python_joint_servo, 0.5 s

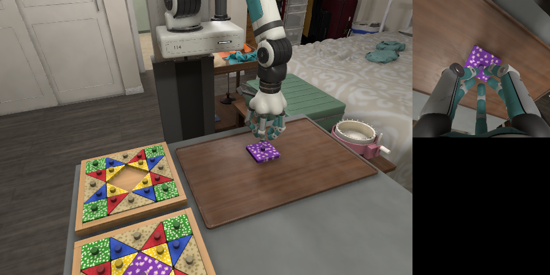R joints -17 40 110 0 30 -53, 530 149 83, 0 0 -100, 33 94 0, 26, tips 0 -21 147, 20 -6 147, 13 17 147, -12 17 146, -20 -6 147. Torso joints 712. Base. Camera 1124 -172 537, -80 18 -58, 25 97 -4
arm.servo_j([-0.305, 0.692, 1.923, 0.003, 0.528, -0.927])
arm.gripper.move(0.026)
arm.move_thumb(0.000, -0.021, 0.147)
arm.move_index(0.020, -0.006, 0.147)
arm.move_middle(0.013, 0.017, 0.147)
arm.move_ring(-0.012, 0.017, 0.146)
arm.move_little(-0.020, -0.006, 0.147)
torso.move(0.712)
base.move(0.000, 0.000, 0.000)

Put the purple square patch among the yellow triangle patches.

arm.servo_j([-0.305, 0.738, 1.907, 0.003, 0.498, -0.927])
arm.move_middle(0.012, 0.016, 0.147)
